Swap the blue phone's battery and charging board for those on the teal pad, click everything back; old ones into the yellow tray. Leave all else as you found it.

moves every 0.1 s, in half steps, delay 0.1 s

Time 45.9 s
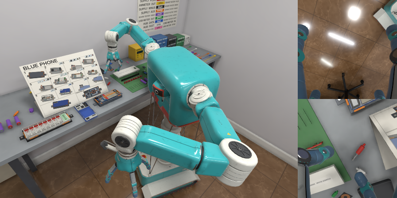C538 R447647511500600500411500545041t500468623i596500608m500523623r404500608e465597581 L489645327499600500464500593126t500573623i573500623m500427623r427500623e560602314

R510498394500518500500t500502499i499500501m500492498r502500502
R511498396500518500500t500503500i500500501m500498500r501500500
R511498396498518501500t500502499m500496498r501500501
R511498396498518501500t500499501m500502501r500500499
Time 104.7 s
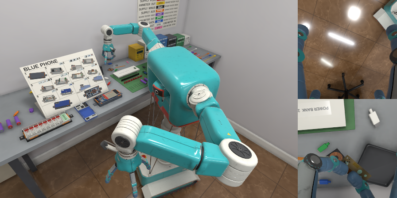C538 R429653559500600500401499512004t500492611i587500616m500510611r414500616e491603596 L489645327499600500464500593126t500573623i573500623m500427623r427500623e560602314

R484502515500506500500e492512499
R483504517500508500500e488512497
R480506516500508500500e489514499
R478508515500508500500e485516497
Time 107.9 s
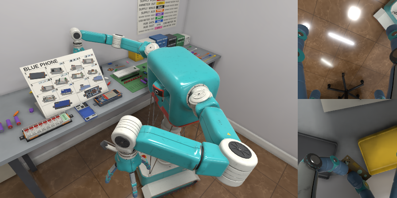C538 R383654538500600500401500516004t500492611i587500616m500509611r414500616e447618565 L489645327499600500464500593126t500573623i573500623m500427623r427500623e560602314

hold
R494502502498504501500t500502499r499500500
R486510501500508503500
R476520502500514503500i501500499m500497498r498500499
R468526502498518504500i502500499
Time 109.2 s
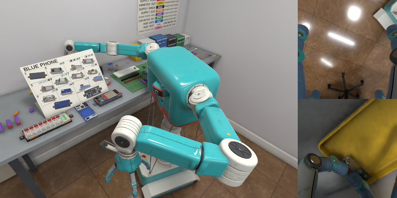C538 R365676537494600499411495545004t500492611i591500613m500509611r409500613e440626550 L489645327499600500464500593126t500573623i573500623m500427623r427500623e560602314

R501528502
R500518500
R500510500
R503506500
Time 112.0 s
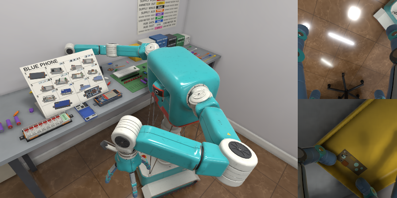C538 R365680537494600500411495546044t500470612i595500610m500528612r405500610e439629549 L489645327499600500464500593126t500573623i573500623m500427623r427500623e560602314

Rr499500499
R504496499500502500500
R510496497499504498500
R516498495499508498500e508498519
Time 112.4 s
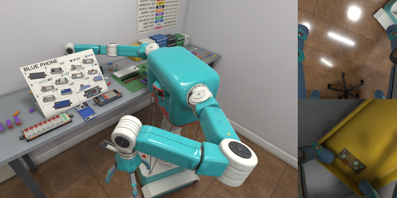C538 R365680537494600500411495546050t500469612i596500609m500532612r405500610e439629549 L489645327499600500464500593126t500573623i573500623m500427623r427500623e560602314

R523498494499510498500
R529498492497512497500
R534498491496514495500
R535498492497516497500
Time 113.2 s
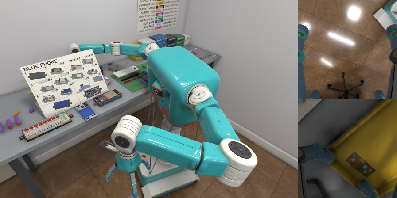C538 R376679534497600498420499560049t500469612i596500609m500532612r405500610e445630560 L489645327499600500464500593126t500573623i573500623m500427623r427500623e560602314

R523498497499508498500
R516498497499506498500
R512498498497504500500
R504494502
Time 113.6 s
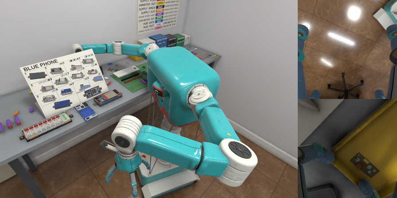C538 R381680533499600497425501566050t500469612i596500609m500532612r405500610e448631564 L489645327499600500464500593126t500573623i573500623m500427623r427500623e560602314

R495486504
R494470505
R497456505500498500500
R500438513500486500500
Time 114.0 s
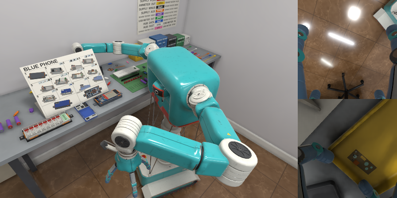C538 R381677533499600496426502567050t500468612i596500609m500532612r405500610e447630564 L489645327499600500464500593126t500573623i573500623m500427623r427500623e560603314

R503428520500470500500
R510432525500462500500
R513442526500462500500
R512456521500466500500
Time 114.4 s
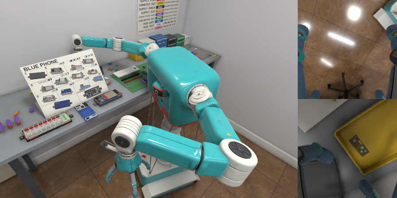C538 R381665536499600496417502555050t500468612i596500609m500532612r405500610e448623566 L489645327499600500464500593126t500573623i573500623m500427623r427500623e560602314

R510470512501470502500
R507486505502480499500
R503494503
R501498502500500500500
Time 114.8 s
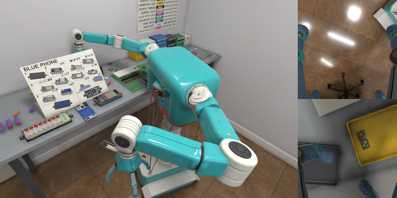C538 R383657540500600496406502533050t500468612i596500609m500532612r405500610e449620568 L489645327499600500464500593126t500573623i573500623m500427623r427500623e560602314

hold
hold
hold
Rt500495504i497500502m500505504r502500501
Rt500484511i490500508m500518511r509500507
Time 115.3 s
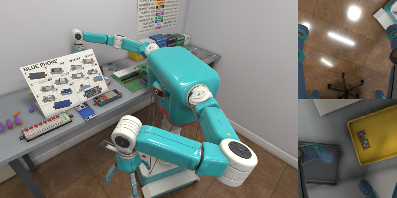C538 R383657540500600496405502533050t500468612i596500609m500532612r405500610e449620568 L489645327499600500464500593126t500573623i573500623m500427623r427500623e560602314

Rt500469512i482500512m500528512r517500511
Rt500469507i480500512m500532507r518500510
Rt500475501m500525501r513500506
Rt500486499m500515499r506500502
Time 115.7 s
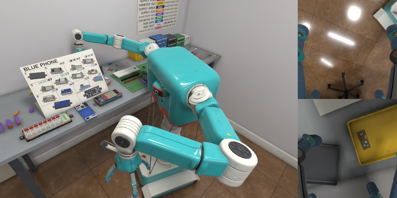C538 R383657540500600496406502533092t500447624i585500617m500552624r418500619e449620568 L489645327499600500464500593126t500573623i573500623m500427623r427500623e560602314

Rt500493499i496500502r500500499
Rr498500498
R504498502t500505500i494500501m500496500r501500497
R512498511500498500500t500512500i487500500m500488500r508500497
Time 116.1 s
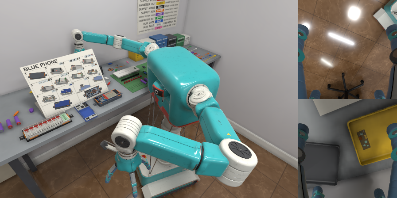C538 R383657540500600496406502533126t500427623i573500623m500572623r431500626e449620568 L489645327499600500464500593126t500573623i573500623m500427623r427500623e560602314

R524498524501494502500
R543500540504492502500t500510499i490500499m500490499r505500497
R561502551504490502500t500507500i489500500m500490500r508500499
R579504547503484500500t500506500i490500500m500490500r511500500
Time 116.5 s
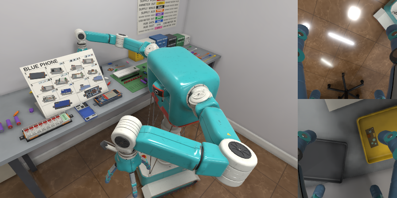C538 R388658545500600497404501529107t500439623i560500623m500560623r440500624e454619574 L489645327499600500464500593126t500573623i573500623m500427623r427500623e560603314

R594504535503480500500t500505500i495500500m500495500r505500500e584442566
R601504511503478500500t500506500i496500500m500496500r504500500e587420554
R603502491500478500500t500498500i497500500m500497500r502500500
R602502474499480498500i496500500m500496500r504500500
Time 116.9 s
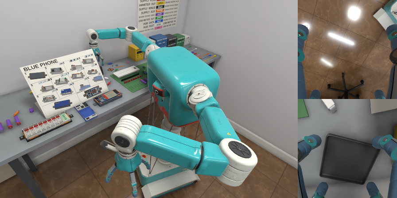C538 R405659552499600500402499518093t500446623i552500623m500552623r447500623e471607587 L489645327499600500464500593126t500573623i573500623m500427623r427500623e560602314

R599500464499484498500t500502500i499500500m500498500r502500500
R596498454499490498500t500502500i498500500m500498500r502500500
R590498443t500504500i498500500m500497500r502500500
R579496432i499500500m500499500
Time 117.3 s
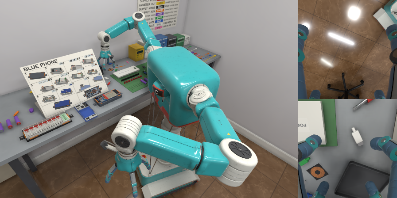C538 R429660544500600500400500504089t500447624i549500623m500549623r450500623e484583586 L489645327499600500464500593126t500573623i573500623m500427623r427500623e560602314

R567496423t500503500i498500500m500498500r503500500
R554496423i502500500m500502500r499500500
R543498429499500498500e443624531
R536500430e420658515
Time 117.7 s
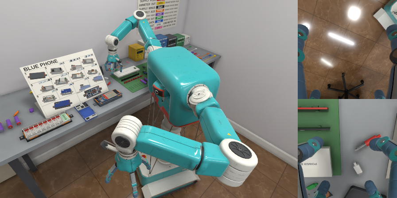C538 R444660528500600500400500504085t500450624i548500623m500548623r452500623e483585586 L489645327499600500464500593126t500573623i573500623m500427623r427500623e560602314

R527502422
R522502413
R515504406
R505510401e403566398
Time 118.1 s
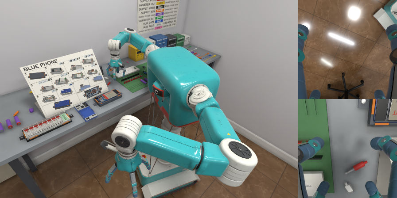C538 R450660512500600500400500504086t500450624i550500623m500549623r450500623e463616583 L489645327499600500464500593126t500573623i573500623m500427623r427500623e560603314

R493516398e416538393
R481520403e435512406
R476524416e453510419
R477524433e469516435
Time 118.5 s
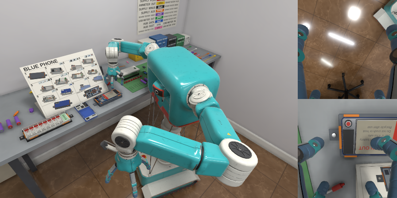C538 R449664491500600500400500504086t500450624i550500623m500549623r450500623e445625561 L489645327499600500464500593126t500573623i573500623m500427623r427500623e560602314

R482520453e481508457
R487512467e487492474
R493504485e494492487
R499500496e499496498
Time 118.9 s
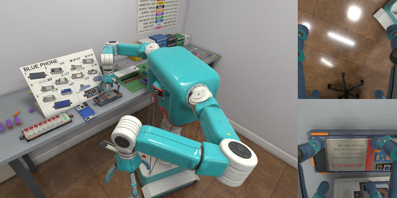C538 R444668480500600500400500504086t500450624i550500623m500549623r450500623e439626550 L489645327499600500464500593126t500573623i573500623m500427623r427500623e560602314

hold
hold
R501502502
R501508502
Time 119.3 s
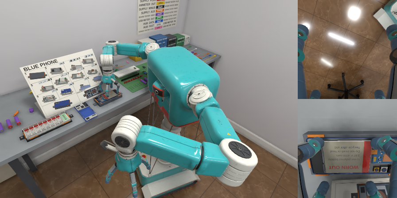C538 R444669479500600500400500504086t500450624i550500623m500549623r450500623e439625550 L489645327499600500464500593126t500573623i573500623m500427623r427500623e560602314

R500514503
R500518503
R500516503501500502500
R501510502
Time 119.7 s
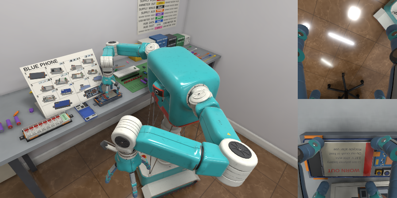C538 R444672479500600500400500504086t500450624i550500623m500549623r450500623e440627551 L489645327499600500464500593126t500573623i573500623m500427623r427500623e560602314

R503508500
R500506500
R500506500
R501506502
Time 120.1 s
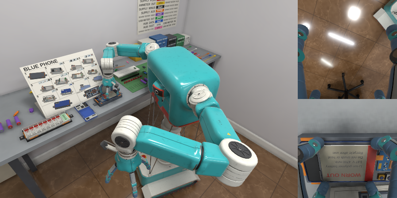C538 R444675479500600500400500504086t500450624i550500623m500549623r450500623e440628551 L489645327499600500464500593126t500573623i573500623m500427623r427500623e560602314

hold
R501504502
Rt500508500i492500500m500492500r509500500
Rt500503500i495500500m500495500r506500500
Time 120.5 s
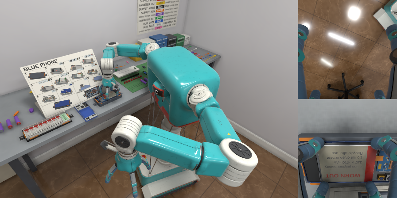C538 R443675479499600500400499504086t500450624i550500623m500550623r450500623e440629550 L489645327499600500464500593126t500573623i573500623m500427623r427500623e560602314

Rt500512498i482500498m500482498r519500498
Rt500520496i472500494m500471494r529500494
Rt500522496i468500493m500467492r534500493
R501500502
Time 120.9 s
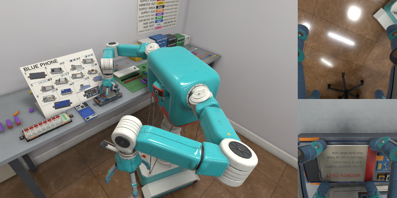C538 R443675479500600500400500504080t500455623i547500623m500548623r452500623e440629550 L489645327499600500464500593126t500573623i573500623m500427623r427500623e560602314

R501498502m500467492
R501496502
R501492502
R501488502
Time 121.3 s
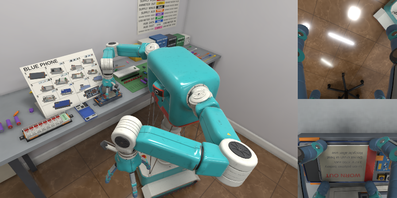C538 R443675479499600500400499504080t500455623i547500623m500548623r452500623e440628550 L489645327499600500464500593126t500573623i573500623m500427623r427500623e560602314

R503486500
R502486499
R500484500
R501482502
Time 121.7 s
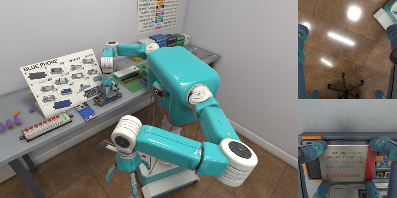C538 R444673479499600500400499504080t500455623i547500623m500548623r452500623e440627550 L489645327499600500464500593126t500573623i573500623m500427623r427500623e560602314

R503478500
R502476499
R500482500
R501490502
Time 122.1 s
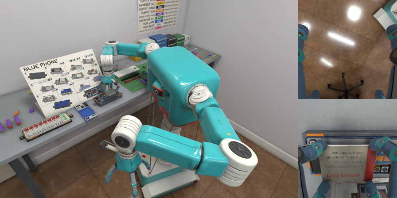C538 R443669479499600500400499504080t500455623i547500623m500548623r452500623e439625550 L489645327499600500464500593126t500573623i573500623m500427623r427500623e560602314

hold
hold
hold
R505484506499496498500t500517497i472500494m500471494r529500494
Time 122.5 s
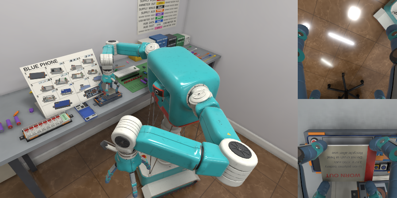C538 R443668479499600500400499504080t500455623i547500623m500548623r452500623e439625550 L489645327499600500464500593126t500573623i573500623m500427623r427500623e560602314

R510472515499490498500t500514498i475500495m500474495r527500495
R518468542500488500500t500513498i477500496m500476496r524500496
R525474567500488500500t500512499i478500497m500477497r523500497
R529480587500488500500t500511499i479500497m500478497r522500497
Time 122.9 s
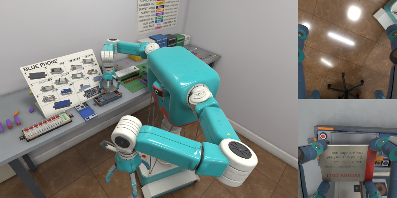C538 R445664483500600500400500498080t500455623i547500623m500548623r452500623e441622554 L489645326499600500464500593126t500573623i573500623m500427623r427500623e560602314

R526484597500488500500i480500497m500479497r521500497
R517488601500484500500t500510498i481500497m500480497r520500497
R506492603502482499500t500510499
R491494604502478499500r520500498
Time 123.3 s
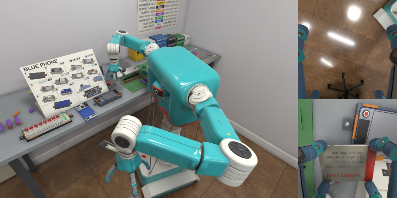C538 R450661500500600499401500490080t500455623i547500623m500548623r452500623e455612576 L489645327499600500464500593126t500573623i573500623m500427623r427500623e560602314

R477494603501474502500
R462494597501472502500
R450496591501468502500t500509499i482500498m500481498r519500498
R439500584500464503500
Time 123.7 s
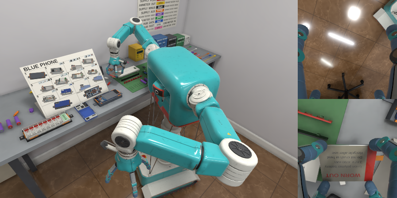C538 R446660525500600500404500470080t500455623i547500623m500548623r452500623e479593588 L489645327499600500464500593126t500573623i573500623m500427623r427500623e560602314

R437502578500464503500
R434504568500464503500
R429506559498464504500
R422506547498464504500
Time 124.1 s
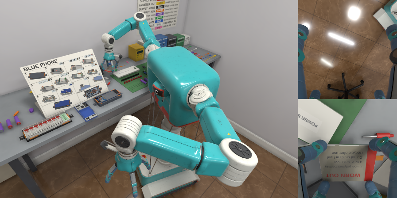C538 R432661542499600499415499447080t500455623i547500623m500548623r452500623e485586588 L489645327499600500464500593126t500573623i573500623m500427623r427500623e560602314

R416504539499464506500
R409504527499464506500
R404504515499464506500
R404504505498464507500e438564480
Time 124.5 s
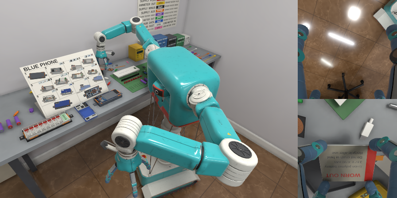C538 R417663550497600497430496429080t500455623i547500623m500548624r452500623e477596588 L489645327499600500464500593126t500573623i573500623m500427623r427500623e560602314

R407504495499466508500
R414502482499466508500
R422504470501464507500
R422504454499464508500
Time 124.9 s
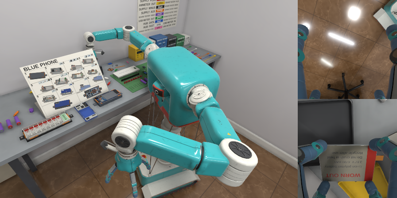C538 R394664549494600493454491412080t500455623i547500623m500548624r452500623e463610582 L489645327499600500464500593126t500573623i573500623m500427623r427500623e560602314

R422504442499466508500
R425504435501468507500
R429504431502468509500
R440508441501472507500
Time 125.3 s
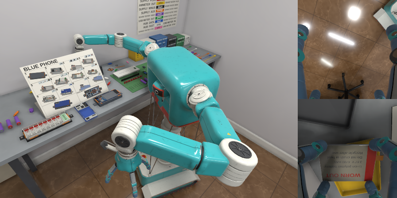C538 R377666538491599490479489403080t500455623i547500623m500548624r452500623e449618568 L489645327499600500464500593126t500573623i573500623m500427623r427500623e560602314

R451514452501476507500
R467516468501482504500
R478512479503490503500
R490504490501496502500
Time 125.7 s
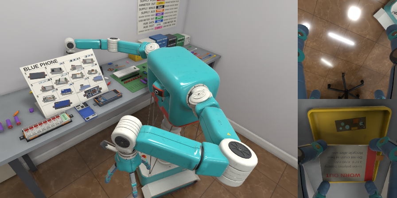C538 R365669527489599489498489401080t500455623i547500623m500548624r452500623e440621553 L489645327499600500464500593126t500573623i573500623m500427623r427500623e560602314

hold
R501498502498500501500
hold
R503496500
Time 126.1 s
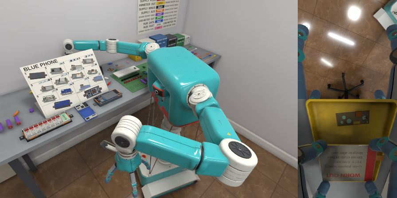C538 R364670526489599489500489401080t500455623i547500623m500548624r452500623e439622551 L489645327499600500464500593126t500573623i573500623m500427623r427500623e560602314

hold
hold
R501502502
R501506502
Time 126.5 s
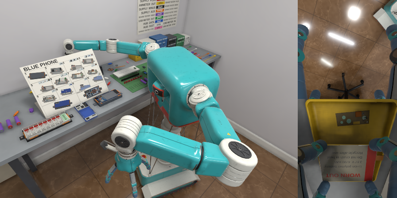C538 R364670526489599489500489401080t500455623i547500623m500548624r452500623e439622551 L489645327499600500464500593126t500573623i573500623m500427623r427500623e560602314

R502512499
R503518497
R503520500
R503516500
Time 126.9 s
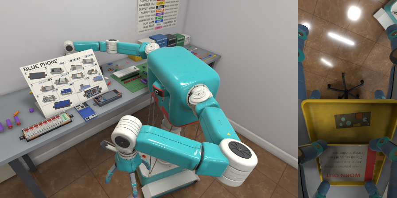C538 R364673526489599489500489401080t500455623i547500623m500548624r452500623e440624551 L489645327499600500464500593126t500573623i573500623m500427623r427500623e560602314

R503510500
R503508500
R501506502
R501504502
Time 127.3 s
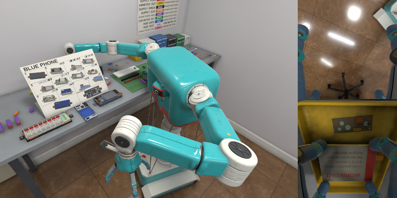C538 R364677525489599489500489401080t500455623i547500623m500548624r452500623e440625551 L489645327499600500464500593126t500573623i573500623m500427623r427500623e560602314

R503502500
R502502499
hold
R501498502
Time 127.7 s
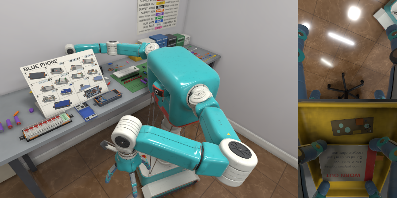C538 R364679525489599489500489401080t500455623i547500623m500548624r452500623e440626551 L489645327499600500464500593126t500573623i573500623m500427623r427500623e560602314

hold
hold
hold
hold
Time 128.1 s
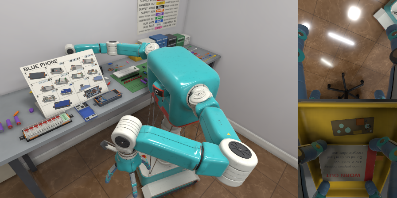C538 R364679525489599489500489401080t500455623i547500623m500548623r452500623e440626551 L489645327499600500464500593126t500573623i573500623m500427623r427500623e560602314

R501500502
R500502500
R502504499
R501496502
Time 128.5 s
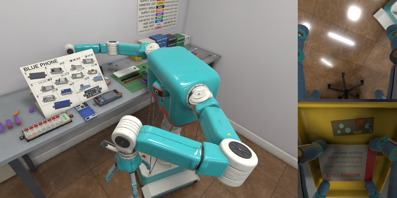C538 R364679526489599489500489401080t500455623i547500623m500548623r452500623e440626551 L489645327499600500464500593126t500573623i573500623m500427623r427500623e560602314

R501496502
hold
hold
hold
hold
